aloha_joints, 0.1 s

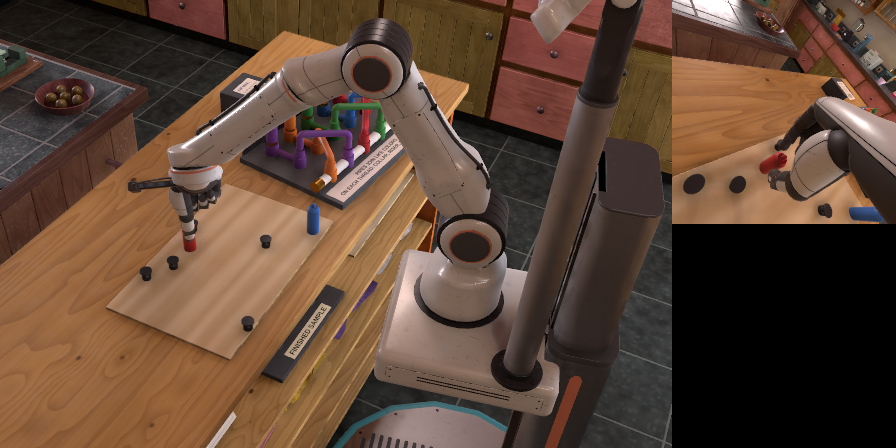R joints -2 27 108 -67 50 94, 648 -97 77, -1 0 -100, 43 -90 0, 22, tips 21 36 176, 22 97 178, 8 62 105, -14 57 93, -31 55 84. Torso joints 575. Base. Camera 84 1125 1234, 15 -74 -65, -97 -23 5
[-0.027, 0.470, 1.890, -1.175, 0.866, 1.639, 0.16, 0.021, 0.036, 0.176, 0.022, 0.097, 0.178, 0.008, 0.062, 0.105, -0.014, 0.057, 0.093, -0.031, 0.055, 0.084, 0.575, 0.000, 0.000, 0.000]

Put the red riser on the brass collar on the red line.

[-0.027, 0.482, 1.897, -1.191, 0.852, 1.669, 0.16, 0.021, 0.036, 0.176, 0.022, 0.097, 0.178, 0.008, 0.062, 0.106, -0.014, 0.057, 0.093, -0.030, 0.055, 0.084, 0.575, 0.000, 0.000, 0.000]
